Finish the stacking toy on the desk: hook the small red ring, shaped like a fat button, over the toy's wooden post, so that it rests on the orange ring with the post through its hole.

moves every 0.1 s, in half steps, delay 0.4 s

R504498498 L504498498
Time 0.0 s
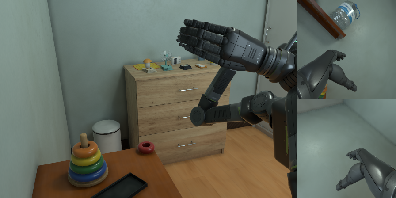C520 R543536507423484439449460576096t515488623i521606624m504606625r487607622l472604602e565627526 L532516396433488573565538566096t515512623i521394624m504394625r487393622l472396602e571587322

hold
Ri501500500r500489501l500498501
Ri502500500m501500500r500458494l502476507
Ri502500500m502500500r502437467l506446496
Rm502500500r503450448l507440468
Rl505463455
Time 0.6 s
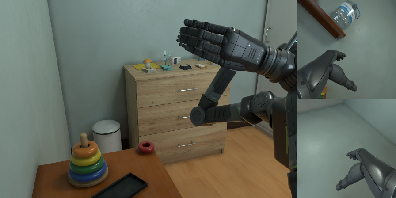C520 R543536507423484439448460576096t515488623i521606624m504606625r487606622l472604602e565627526 L532516396433488573565538566096t515512623i521394624m504394625r487393622l472396602e571587322

Rl501490465
Rl500500486
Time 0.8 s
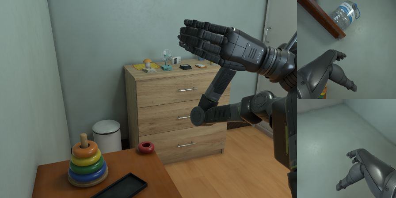C520 R543536507423484439448460576096t515488623i523605624m505606625r487576620l473588608e565627526 L532516396433488573565538566096t515512623i521394624m504394625r487393622l472396602e571587322

R501496498i500498501r500501495l500501494
R497498490502500497500t500505501i500493501m500495500
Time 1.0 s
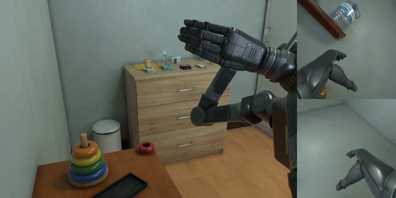C520 R543536507423484439449460576096t515488623i523605624m506606625r490540580l478541586e565627526 L532516396433488573565538566096t515512623i521394624m504394625r487393622l472396602e571587322

R489502477506500492500
R478510459509498484500t500504501m500495500
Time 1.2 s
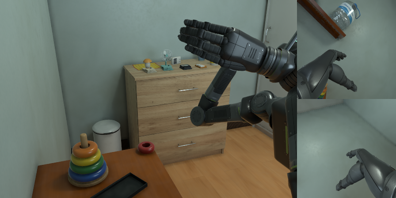C520 R543536507423484439449460576096t515488623i523606624m506606625r490539571l478539564e565627526 L532516396433488573565538566096t515512623i521394624m504394625r487393622l472396602e571587322

R470516443511498478500t500504501m500499500
R462524430515498473500t500508502i500498501m500497501r500500499l500500499
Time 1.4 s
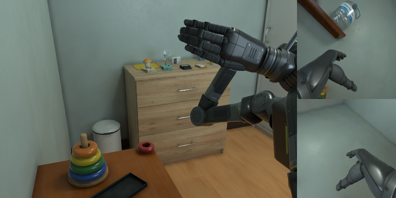C520 R543536506423484439448460576096t515488623i523604625m506606625r490540568l478539561e565627526 L532516396433488573565538566096t515512623i521394624m504394625r487393622l472396602e571587322

R455534422518498469500t500502500i501500500m500498500r500500499l501500500
R453540418519498467500t500503500i500498500m500498500
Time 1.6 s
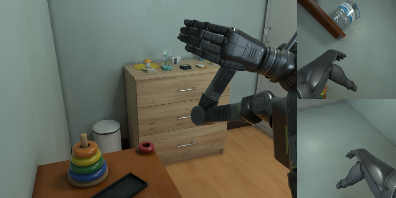C520 R541537504422488438447460575093t515492624i523598625m506602625r490540566l479539560e565626527 L532516396433488573565538566096t515512623i521394624m504394625r487393622l472396602e571587322

R453544418520498465500t500506501i500496501m500496500r500501498l500500498
R453548418520496465500t500498500i500501500m501500500r500500501l500500501
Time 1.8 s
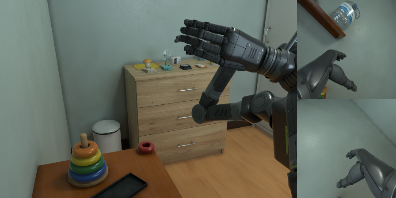C520 R538539498422497437443461573091t515494625i523598625m506601625r490540566l479539560e567624529 L532516396433488573565538566096t515512623i521394624m504394625r487393622l472396602e571587322

R452552420520496465500t500496499m500501500r500500501l500500501
R455552422518498466500
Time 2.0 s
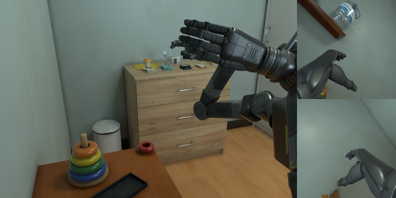C520 R533544490423509437438463570086t515497625i524598626m506599626r490540566l479539559e569621533 L532516396433488573565538566096t515512623i521394624m504394625r487393622l472396602e571587322

R459552430518498466500
R461554434516498467500e592308513
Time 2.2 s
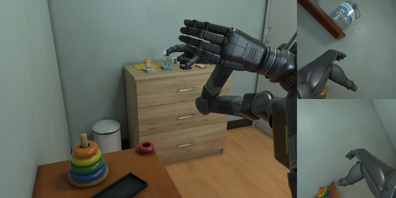C520 R528549482425523438434466567081t515500626i523595626m506597626r490540565l479539558e573614537 L532516396433488573565538566096t515512623i521394624m504394625r487393622l472396602e571587322

R460558433518498469500e556310474
R456564425520496465500e514322443
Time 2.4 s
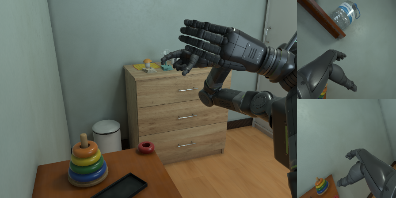C520 R523555474429535439429470564087t515497625i524598626m506598626r490540566l479539560e577605541 L532516396433488573565538566096t515512623i521394624m504394625r487393622l472396602e571587322

R456566425519496464500
R457568426519496464500
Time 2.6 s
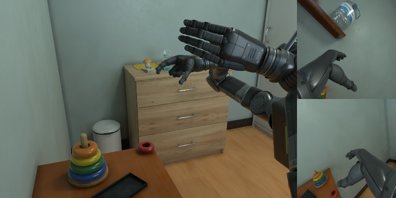C520 R519561468434547441426475562088t515495624i524598626m506599626r490540566l479539560e587588546 L532516396433488573565538566096t515512623i521394624m504394625r487393622l472396602e571587322

R458572429518496466500
R461572434518496466500
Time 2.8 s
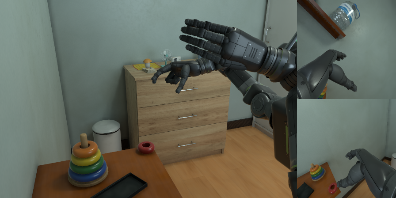C520 R515568462440558444423479561088t515495624i524598626m506599626r490540566l479539560e594569545 L532515396433488573565538566096t515512623i521394624m504394625r487393622l472396602e571587322

R467568444517496470500
R473558453513496475500e433480436
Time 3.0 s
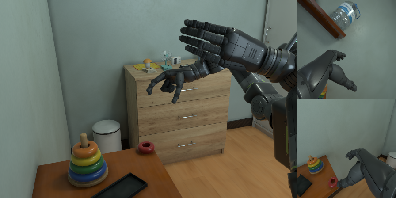C520 R511575455449568448420485559088t515495624i524598626m506599626r490540566l479539560e593553537 L532516396433488573565538566096t515512623i521394624m504394625r487393622l472396602e571587322

R480550463509498484500e434508461
R486544475505500489500e443522480 L503498500
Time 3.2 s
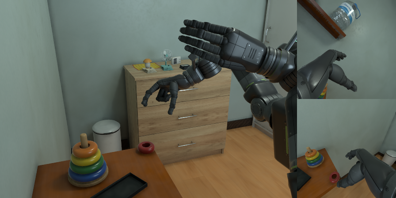C520 R506583448458577452418491557088t515495624i524598626m506599626r490540566l479539560e587542528 L532516396433488573565538566096t515512623i521394624m504394625r487393622l472396602e571587322

R493534482e458522489
R497522488e474516495
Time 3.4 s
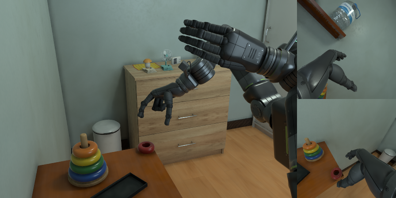C520 R503591443467584456417496556088t515495624i524598626m506599626r490540566l479539560e581536519 L532516396433488573565538566096t515512623i521394624m504394625r487393622l472396602e570586322

hold
hold
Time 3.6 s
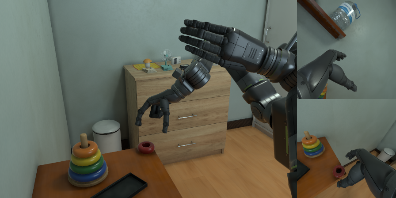C520 R501596440472587459417499555088t515495624i524598626m506599626r490540566l479539560e574536515 L532516396433488573565538566096t515512623i521394624m504394625r487393622l472396602e571586322

R503498500
hold
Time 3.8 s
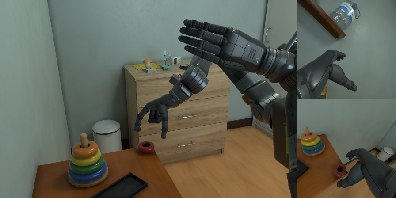C520 R500599439473587459417500555088t515495624i524598626m506599626r490540566l479539560e570539513 L531516396433489573565538566096t515512623i521394624m504394625r487393622l472396602e570586322

hold
hold
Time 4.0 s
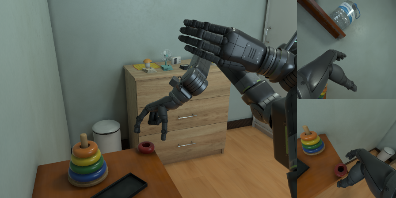C520 R500600438473587459417500555088t515495624i524598626m506599626r490540566l479539560e568540513 L532516396433488573565538566096t515512623i521394624m504394625r487393622l472396602e570586322

hold
R504494498
hold
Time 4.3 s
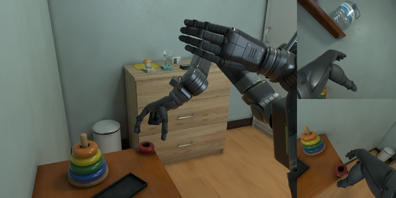C520 R500600438473587459417500555088t515495624i524598626m506599626r490540566l479539560e568540513 L532516396433488573565538566096t515512623i521394624m504394625r487393622l472396602e570586322

hold
hold
R495514494t500505500i500497500m500496500
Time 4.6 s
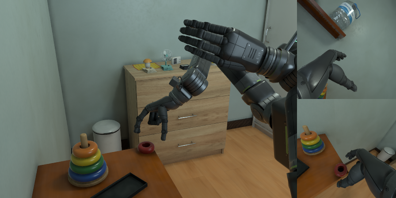C520 R500600438473587459417500555088t515495624i524598626m506599626r490540566l479539560e568540513 L532516396433488573565538566096t515512623i521394624m504394625r487393622l472396602e570586322

R487532491t500510500i500491500m500491500e470518490
R485544487t500512500i500489500m500489500e459530492
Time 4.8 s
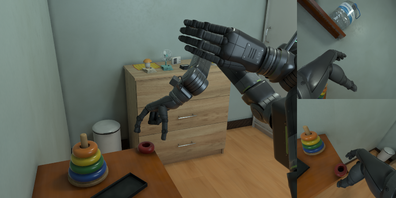C520 R501600438473587459417500555088t515495624i524598626m506599626r490540566l479539560e568540513 L532516396433488573565538566096t515512623i521394624m504394625r487393622l472396602e570586322

R488540486t500512500i500490500m500488500e463528493
R494530488t500512500i500490500m500488500e477514488
R498518493t500511500i500489500m500488500
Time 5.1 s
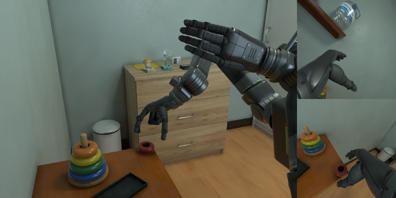C520 R500600438473587459417500555086t515496624i524597626m506598626r490540566l479539560e568540513 L532516396433488573565538566096t515512623i521394624m504394625r487393622l472396602e570586322

R501508496t500510500i500489500m500488500
Rt500501500i500500499m500499500
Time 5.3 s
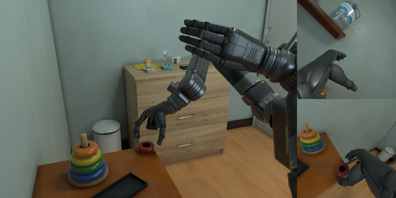C520 R498605437473587459417500555071t515504624i524590626m506591626r490540566l479539560e564542512 L532516396433488573565538566096t515512623i521394624m504394625r487393622l472396602e571586322

Rt500508499i499499499m500498498r500500498l500500498
Rt500516498i499496499m500495498r500500497
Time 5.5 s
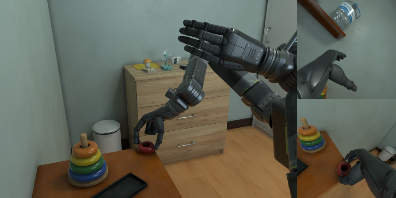C520 R497609436473587459417500555057t515512625i524584626m506583626r490540566l479539560e561544511 L531516396433489573565538566096t515512623i521394624m504394625r487393622l472396602e570587322

Rt501517497i499493499m500493498l501500497
Rt501518497i500491499m500490498r500500497
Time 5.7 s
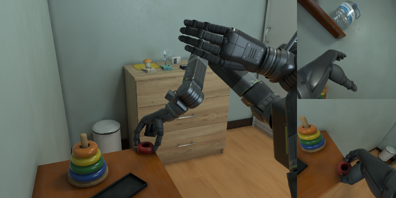C520 R497610435473587459417500555051t515513625i524579626m506579626r490540566l479539560e561544510 L532516396433488573565538566096t515512623i521394624m504394625r487393622l472396602e570586322

Ri499490499r500500497l501501497
Rt500517497r500500497
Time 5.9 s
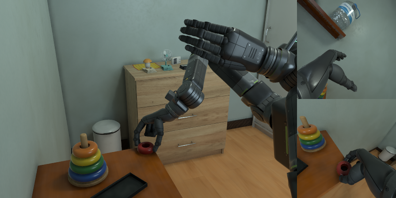C520 R497610435473587459417500555052t515513625i524580625m506579626r490540566l479539559e561544510 L532516396433488573565538566096t515512623i521394624m504394625r487393622l472396602e570586322

Rr500500497l500500498
Ri499491499r500500497l500500498
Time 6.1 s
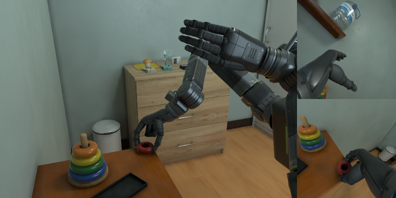C520 R497610435473587459417500555050t516515624i523580625m506579625r490540563l479539557e560544510 L532516396433488573565538566096t515512623i521394624m504394625r487393622l472396602e570587322

hold
Rr500501498l500501498
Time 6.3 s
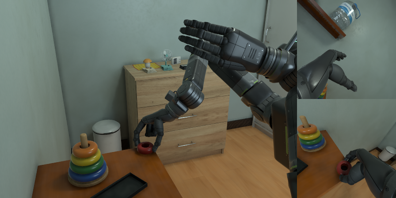C520 R497610435473587459417500555049t516515624i524579625m506579625r490540561l479540555e560544510 L532516396433488573565538566096t515512623i521394624m504394625r487393622l472396602e570587322

hold
R504492501
R505480504r499501499l500501499
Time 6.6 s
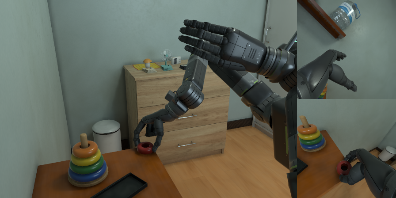C520 R497610435473587459417500555049t516515624i524579625m506579625r491540559l479540553e560544510 L532516396433488573565538566096t515512623i521394624m504394625r487393622l472396602e570587322

R510464517500496500500
R518452536500488500500
R531454560500480500500t501518497r500501499
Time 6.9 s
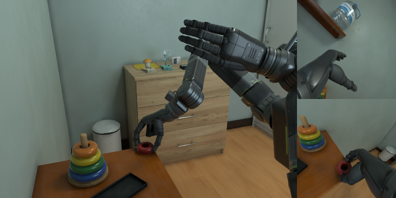C520 R497610435473587459417500555049t515515624i524579625m506579625r491541557l479541552e560544510 L532516396433488573565538566096t515512623i521394624m504394625r487393622l472396602e570587322

R538462577500476500500
R540472587500474500500
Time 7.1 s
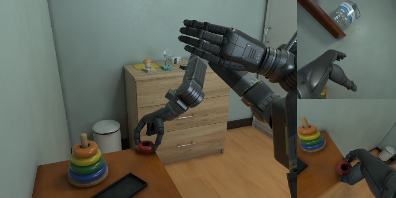C520 R497608436473587459417500555049t515515624i524579625m506579625r490541557l478541552e561544511 L532516396433488573565538566096t515512623i521394624m504394625r487393622l472396602e570587322

R541480590500474500500
R544486589500474500500
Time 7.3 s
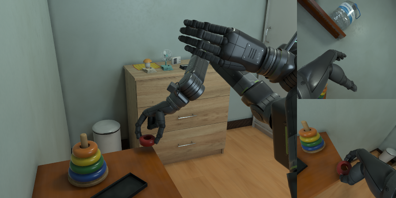C520 R499604440475587458414500551049t515515624i524579625m506579625r490542557l478542551e565545515 L532516396433488573565538566096t515512623i521394624m504394625r487393622l472396602e570586322

R545488588502474501500
R543492584502474501500
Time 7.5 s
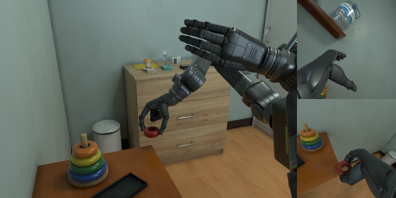C520 R503600448479587456410500544049t515515624i524579625m506579625r490542556l478542551e572550526 L532516396433488573565538566096t515512623i521394624m504394625r487393622l472396602e570586322

R537496574503476500500
R529498561501480498500e507620500
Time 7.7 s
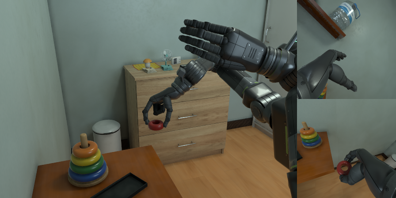C520 R507599457483587454406500535049t515515624i524579625m506579625r490542556l478542551e579561536 L532516396433489573565538566096t515512623i521394624m504394625r487393622l472396602e570587322

R523496547501486498500e508576496
R516498529501492498500
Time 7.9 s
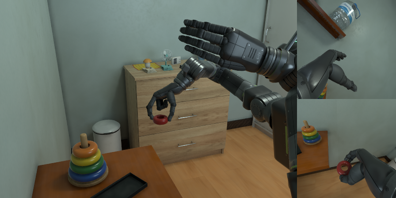C520 R512598466486587452404500527049t515515624i524579625m506579625r490542556l478542551e584577544 L532516396433489573565538566096t515512623i521394624m504394625r487393622l472396602e570587322

R509496514
hold
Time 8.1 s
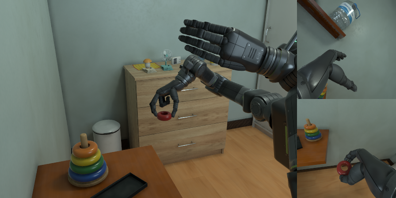C520 R515598473490587451402500519049t515515624i524579625m506579625r490542556l478542551e585594546 L532516396433489573565538566096t515512623i521394624m504394625r487393622l472396602e571587322

hold
hold
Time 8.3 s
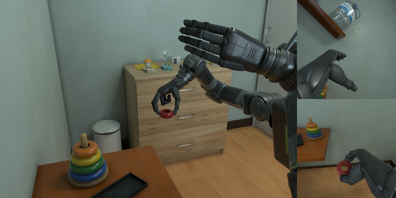C520 R517598477493587451401500514049t515515624i524579625m506579625r490542556l478542551e586603545 L531516396433489573565538566096t515512623i521394624m504394625r487393622l472396602e571587322

hold
Re492512497
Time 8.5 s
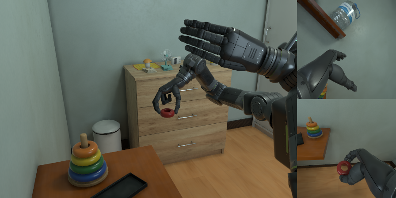C520 R518598478494587451401500513049t515515624i524579625m506579625r490542556l478542551e586606545 L532516396433488573565538566096t515512623i521394624m504394625r487393622l472396602e571587322

Re484520491
Re478528486
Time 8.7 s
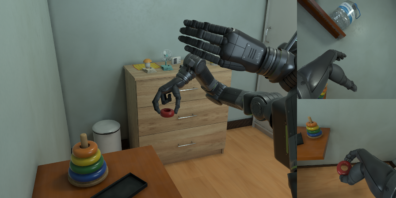C520 R518598478494587451401500514049t515515624i524579625m506579625r490542556l478542551e586605545 L532516396433489573565538566096t515512623i521394624m504394625r487393622l472396602e571587322

Re473534483
Re468540479
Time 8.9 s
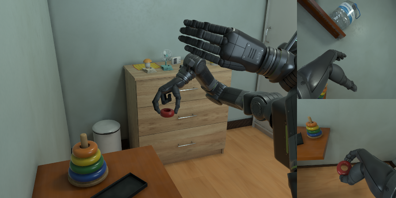C520 R518598478494587451401500514049t515515624i524579625m506579625r490542556l478542551e586605545 L532516396433488573565538566096t515512623i521394624m504394625r487393622l472396602e571587322

Re465542474
Re463542470
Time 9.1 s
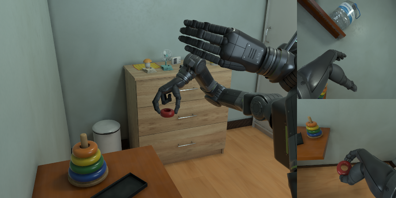C520 R518598478494587451401500514049t515515624i524579625m506579625r490542556l478542551e585607544 L532516396433489573565538566096t515512623i521394624m504394625r487393622l472396602e571587322

Re457544464
Re457542461
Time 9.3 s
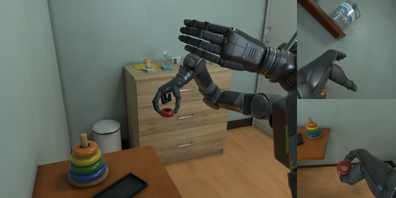C520 R518598478493587451401500514049t515515624i524579625m506579625r490542556l478542551e582610543 L532516396433488573565538566096t515512623i521394624m504394625r487393622l472396602e571587322

hold
hold
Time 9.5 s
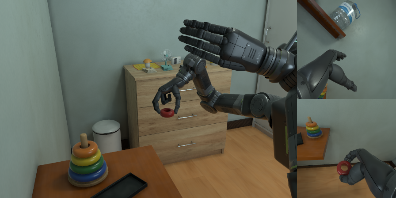C520 R518598478494587451401500514049t515515624i524579625m506579625r490542556l478542551e579614540 L532516396433488573565538566096t515512623i521394624m504394625r487393622l472396602e571587322

R503498500502500501500
hold
